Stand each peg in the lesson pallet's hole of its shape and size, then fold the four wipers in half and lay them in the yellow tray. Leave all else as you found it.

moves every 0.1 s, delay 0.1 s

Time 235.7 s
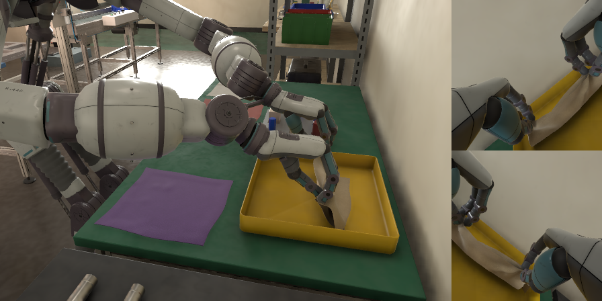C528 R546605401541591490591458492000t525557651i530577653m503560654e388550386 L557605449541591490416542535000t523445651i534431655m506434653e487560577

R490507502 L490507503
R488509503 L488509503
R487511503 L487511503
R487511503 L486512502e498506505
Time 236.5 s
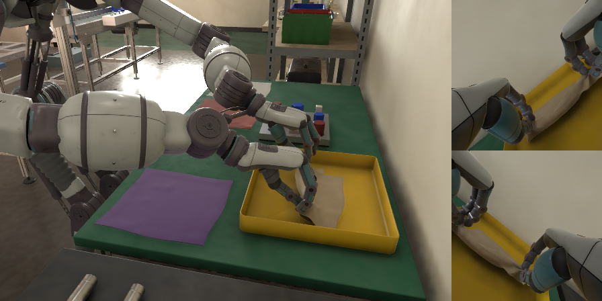C528 R536613403541591490590458492000t525557651i530577653m503560654e379554386 L547614452541590490416542535000t523445651i534431655m506434653e485566580

R492511502 L491511502
R494509502 L493509502
R495507502 L495507501
R496504501 L497505501
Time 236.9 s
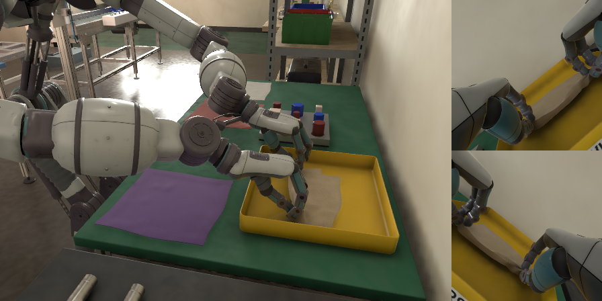C528 R533617404541591490591459492000t525557651i530577653m503560654e377555386 L543618452541591490416542535000t523445651i534431655m506434653e483569581

R498503500
hold
L500500500
R500500500
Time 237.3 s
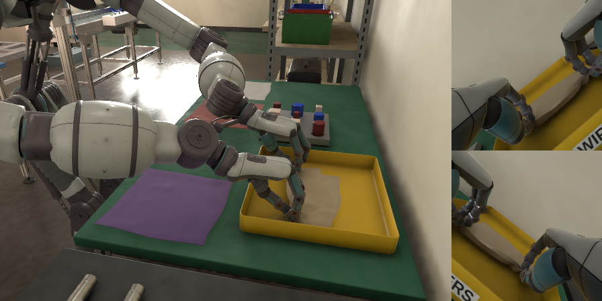C528 R532618404541591490591459492000t525557651i530577653m503560654e376555386 L543619453541591490416542535000t523445651i534431655m506434653e483569581

Rt501529485 Lt503471486i494524489
Rt500517491i499487496m503496496 Lt502482492i495516493m500503498
Rt497494500i500498500m502511500 Lt499505499i495501497m499491500
Rt496478502i500505501m501520500 Lt498520502i493487500m499483501
Rt495474503i500506501m501517500 Lt500524503i497485500m500482502
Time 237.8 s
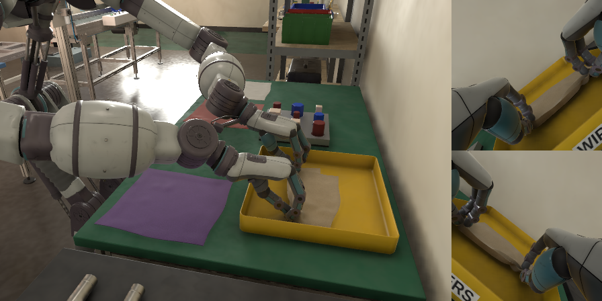C528 R532618404541591490591459492000t525555650i530577654m505565653e376555386 L543619453541591490416542535000t521446650i532430654m506430653e483570581

Rt497478502i500507501m501517501 Lt501522503i498485501
Ri500503501m501508501 Lt500510501i500494500m500496500
Rt499489501m500504500 Lt500507501
Rt500490502 Lt500506501i500501500m500501500
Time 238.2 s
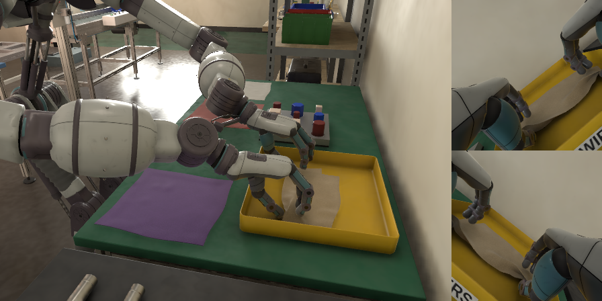C528 R532617404541591490591458492027t521537652i530584655m506584654e376555386 L543618453541591490416542535029t522465652i530416654m506416654e483569581

Rt500489502m500499500
Lt500507502
Rt500489502
hold
Rt500489502 Lt500507501
Rt500489502 Lt500508501
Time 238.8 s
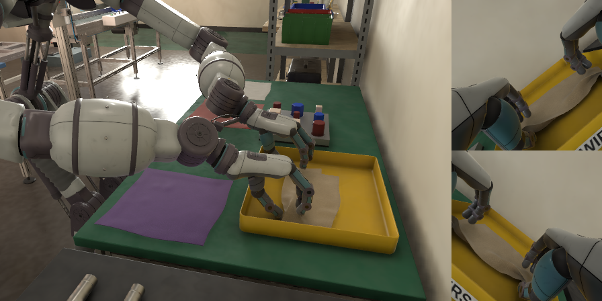C528 R532617404541591491591458492029t521534653i530584655m506583654e376555386 L543618453541591490416542535029t521466653i529416654m506416654e483569581

hold
Rt500489502
R498503500 L499501500t500508501
R497500500t500489502 L498498500
R496494500 L497492501
R496489500 L497487501e505492504
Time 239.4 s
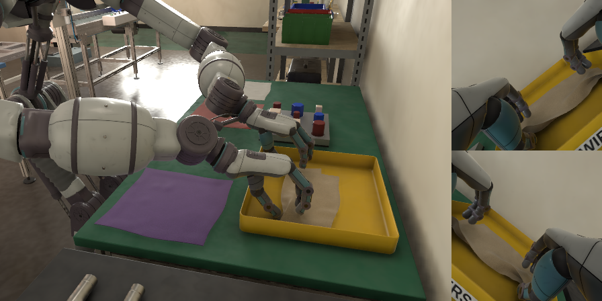C528 R531616404541591491591459492034t521529654i530584655m506583654e375554385 L542617453541591490416542535035t521471654i529416654m506416654e484569582

R498482500500500502500t500498501 L497480501500501502500t500498500
R499477500501500504500t500507499 L498477500501501505500t500495499
R500473500502500508500t500509499 L499474500502500509500t500494499
R499473500503500512500t500508498 L499473500503499513500e509480495
